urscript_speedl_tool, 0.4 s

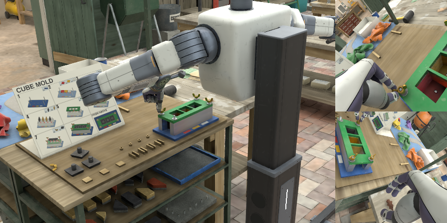R 274 658 1899, 0 100 0, -99 0 10, 35, tips 15 22 125, 24 71 125, 6 72 125, -10 40 66, -22 39 60. L -70 735 1669, 4 100 6, 36 4 -93, 0, tips 14 -35 125, 16 -52 126, 6 -45 64, -10 -42 58, -22 -41 52. Base. Camera 861, -2 41 91, 100 4 0

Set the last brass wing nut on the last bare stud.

speedl(in_tool([0.000, 0.000, 0.000, 0.00, 0.00, 0.00]), a=5) # right
rq_move(162) # right
set_thumb([0.000, 0.000, 0.000]) # right
set_index([0.000, 0.000, 0.000]) # right
set_middle([0.000, 0.000, 0.000]) # right
set_ring([0.000, 0.000, 0.000]) # right
set_little([0.000, 0.000, 0.000]) # right
speedl(in_tool([0.000, 0.000, 0.000, 0.00, 0.00, 0.00]), a=5) # left
rq_move(225) # left
set_thumb([0.002, 0.011, -0.002]) # left
set_index([-0.001, -0.022, -0.001]) # left
set_middle([0.000, 0.003, 0.019]) # left
set_ring([0.000, -0.001, 0.013]) # left
set_little([0.001, 0.007, 0.012]) # left
set_base([0.000, 0.000, 0.000])
